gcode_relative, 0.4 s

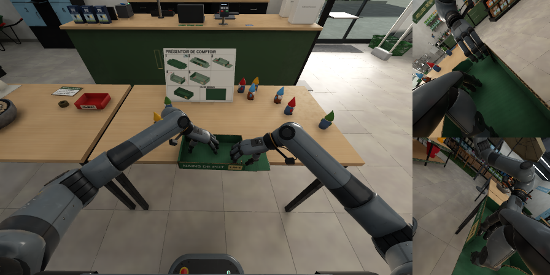R 486 -146 796, 2 20 -98, 7 98 20, 35, tips 17 21 124, 26 72 124, 6 73 124, -15 73 121. L 559 17 777, 2 -2 -100, -3 100 -2, 96, tips 17 10 122, 29 -106 123, 6 -107 124, -18 -107 121. Base. Head 0 48. Camera 126 1 1345, 67 0 -74, 0 -100 0

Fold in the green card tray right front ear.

T1 G91 G1 X10.4 Y-44.1 Z0.6 A0.0 B0.0 C0.0 S36.8
T2 M100 (thumb) -0.2 1.0 -0.3
